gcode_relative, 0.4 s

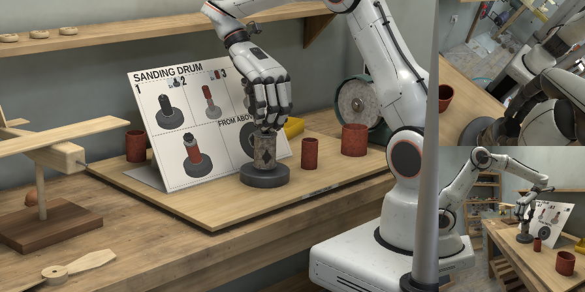R 534 -52 173, -1 2 -100, -100 -6 0, 33, tips 22 40 176, 30 93 178, 5 96 177, -18 90 173, -39 93 155. Base. Camera -655 1157 660, 71 -63 -31, -66 -75 0

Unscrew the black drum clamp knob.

G91 G1 X3.1 Y2.3 Z-0.2 A-0.2 B-0.5 C44.1 S18.3
